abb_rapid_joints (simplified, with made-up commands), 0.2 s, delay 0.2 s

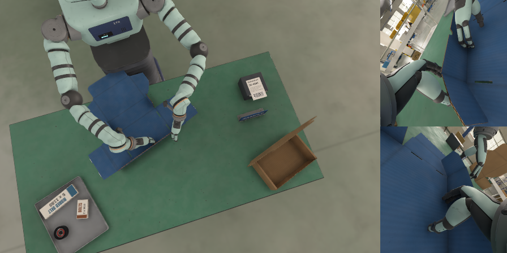R joints 78 27 -55 47 118 -73 -37, 639 -52 14, 1 1 -100, 17 98 1, 67, tips 13 -1 104, 18 79 106, 3 78 105. L joints 69 40 -48 79 76 -72 34, 650 118 56, 2 4 -100, -85 53 0, 63, tips 13 -2 104, 18 -78 105, 4 -77 105. Torso joints 193. Base. Camera 932 77 1259, -23 9 -97, 37 93 0
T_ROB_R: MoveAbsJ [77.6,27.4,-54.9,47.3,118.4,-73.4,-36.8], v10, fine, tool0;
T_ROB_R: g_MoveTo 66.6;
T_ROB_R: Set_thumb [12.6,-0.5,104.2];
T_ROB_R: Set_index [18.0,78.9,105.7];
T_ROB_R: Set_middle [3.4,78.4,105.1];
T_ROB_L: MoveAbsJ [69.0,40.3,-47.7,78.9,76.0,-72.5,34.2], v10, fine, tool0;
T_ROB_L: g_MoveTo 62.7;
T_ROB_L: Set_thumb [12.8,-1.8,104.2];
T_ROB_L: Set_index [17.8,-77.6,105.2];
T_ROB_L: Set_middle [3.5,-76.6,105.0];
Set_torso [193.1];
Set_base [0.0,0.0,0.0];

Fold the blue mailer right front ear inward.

T_ROB_R: MoveAbsJ [77.5,26.5,-54.7,45.5,118.4,-73.3,-38.0], v40, fine, tool0;
T_ROB_R: g_MoveTo 65.9;
T_ROB_R: Set_thumb [12.5,1.3,105.2];
T_ROB_R: Set_middle [2.9,80.5,105.1];
T_ROB_L: MoveAbsJ [70.0,37.1,-48.8,79.2,69.1,-77.4,55.9], v80, fine, tool0;
T_ROB_L: g_MoveTo 46.2;
T_ROB_L: Set_thumb [12.9,-10.3,104.0];
T_ROB_L: Set_index [17.8,-68.8,105.0];
T_ROB_L: Set_middle [3.6,-68.3,105.0];
Set_base [0.0,-0.2,0.0];
